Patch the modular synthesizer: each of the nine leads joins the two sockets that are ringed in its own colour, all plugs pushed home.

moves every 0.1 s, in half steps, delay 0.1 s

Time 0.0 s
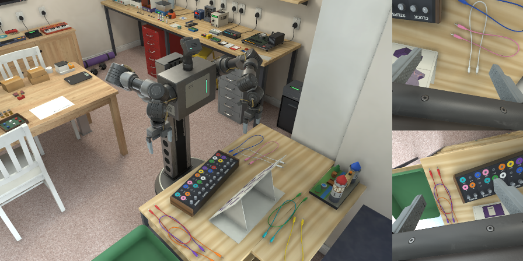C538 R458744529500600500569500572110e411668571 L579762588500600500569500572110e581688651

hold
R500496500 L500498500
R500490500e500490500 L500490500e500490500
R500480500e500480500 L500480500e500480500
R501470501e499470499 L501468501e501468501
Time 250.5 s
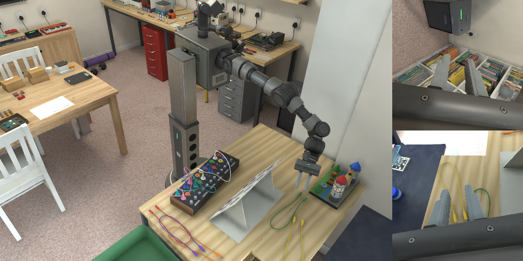C538 R621773482463561430411500547025e612700570 L601761828565564541562424521025e507706841

R500534500e500534500 L500534500e500534500
R500532500e500532500 L497532500e500532500
R500536500e500538500 L497536500e500538500
R500538500e500540500 L499540501e500542500
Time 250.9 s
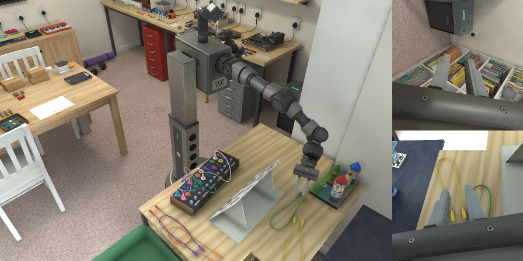C538 R621782482463561430411500547025e612707570 L601769828565564541562424521025e507713841

R500544500e500544500 L500544500e500544500
R500540500e500540500 L501540501e500540500
R499544501e500542500 L500542500e500542500
R500540500e500540500 L500542500e500542500
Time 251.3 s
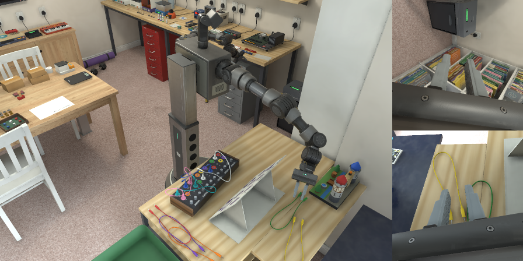C538 R621790482463561430411500547025e612716570 L601777828565564540562424521025e507722841

R500542500e500544500 L500544500e500544500
R500538500e500540500 L500540500e500540500
R499538501e500538500 L500536500e501536501
R500536500e500536500 L500536500e500536500
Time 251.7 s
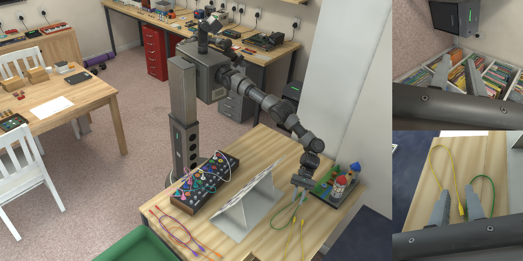C538 R621799483463561430411500547025e612725570 L601786828565564541562424521025e507731841

R500534500e500536500 L499536499e500536500
R500534500e500536500 L499534501e500536500
R500538500e500538500 L499538501e500540500
R500546500e500544500 L500546500e500546500
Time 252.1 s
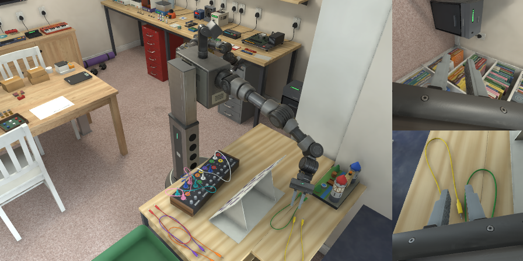C538 R621806482463561430411500547025e612733570 L601793828565564541562424521025e507739841

R500542500e500544500 L500544500e500544500
R499538501e500536500 L500536500e500538500
R499528501e500528500 L500528500e501530501
R499518499e500518500 L500518500e503520500
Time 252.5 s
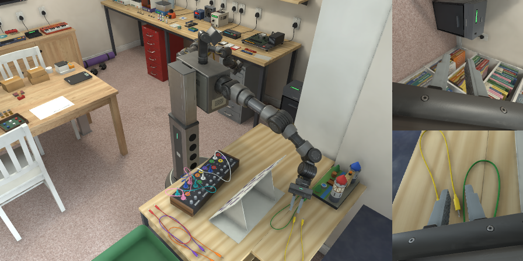C538 R621815483463561430412500547025e612740570 L601802828565564541562424521025e507747841

R500508500
hold
hold
hold
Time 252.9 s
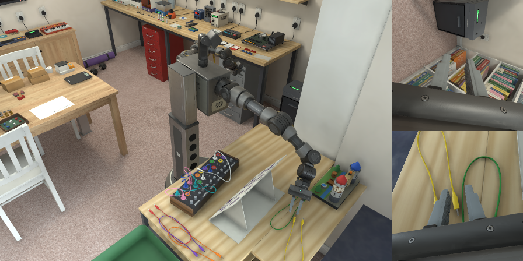C538 R621816483463561430411500547025e612741570 L601803828565564540562424521025e507748841

hold
R506508509504500499500
R513516518507498496500
R520526528510496496500
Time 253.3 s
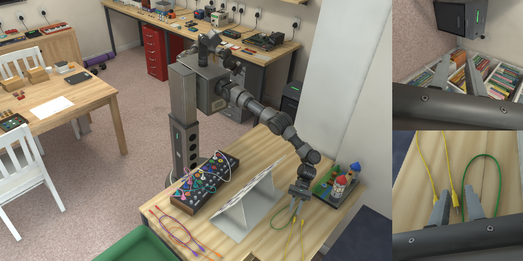C538 R623818485465564432411500546025e612741570 L601803828565564540562424521025e507748841

R524530536511496494500
R520532531511498494500
R514528520507498496500
R507528510
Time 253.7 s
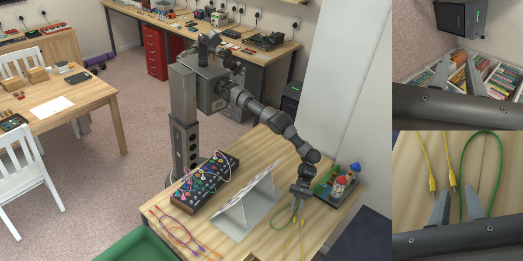C538 R627824490468569435410500544025e612741570 L601803828565564540562424521025e508748841

R501522504501500499475
R499514501
R499504499
hold
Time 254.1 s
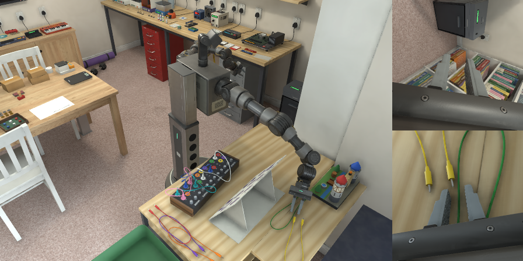C538 R627826491468570436410500544010e612743570 L601803829565564540562424521025e507748841

hold
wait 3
R499502499 L499498499
R499494499e500494500 L499492499e500492500
R499484499e500484500 L500480500e500482500
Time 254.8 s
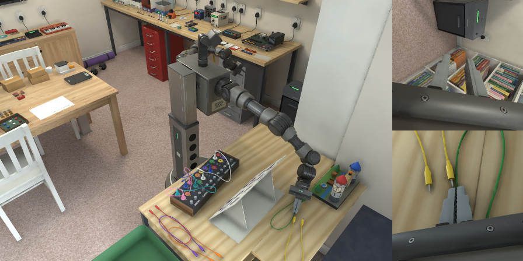C538 R627826491468570436410500544002e612743570 L601803828565564540562424521025e507747841

R501472499e500474500 L500470500e500472500
R500462500e500464500 L500464500e500464500
R499452501e500454500 L500456500e500456500
R497446500e500446500 L500446500e503448500
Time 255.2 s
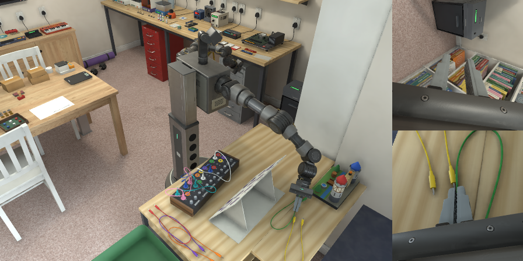C538 R627820491468570436410500544002e612735570 L601796828565564540562424521025e508740841

R500446500e500446500 L500446500e503450500
R500452500e500452500 L500452500e500454500
R500454500e500454500 L500456500e500454500
R500456500e500456500 L499456501e500454500
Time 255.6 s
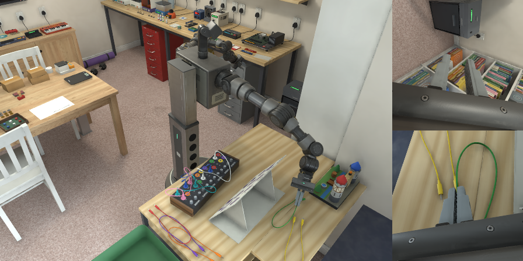C538 R627809491468570436410500544002e612724570 L601785828565564540562424521025e508730841

R500458500e500458500 L500458500e500458500
R500458500e500460500 L499460499e500460500
R500454500e500456500 L500456500e500456500
R499454501e500454500 L499454501e500454500
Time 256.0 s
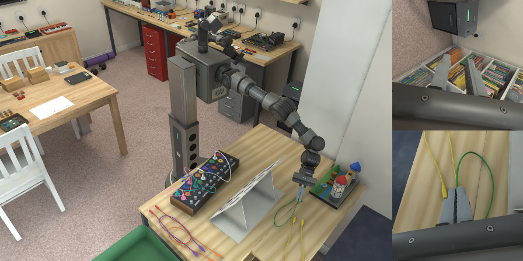C538 R627800491469570436410500544002e612715570 L601776828565564540562424521025e508720841

R499456501e500456500 L499456501e500456500
R500458500e500460500 L500460500e500460500
R500458500e501460501 L500460500e500460500
R500456500e500456500 L500456500e500456500
